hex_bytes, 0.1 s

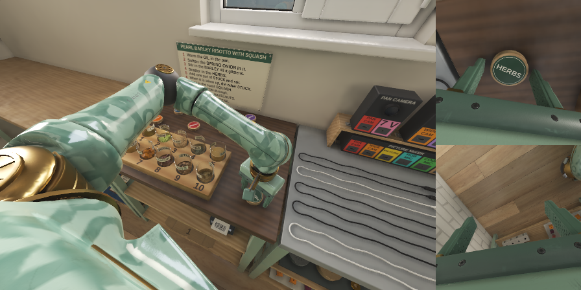R 421 581 -520, 1 100 0, -77 1 64, 110. L 116 468 249, 1 100 1, -70 0 72, 72. Base. Head 40 45. Camera 1310, 0 71 71, 100 0 0

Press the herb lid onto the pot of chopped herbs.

8008008008008008000008038047FE800800800A23800800800800800
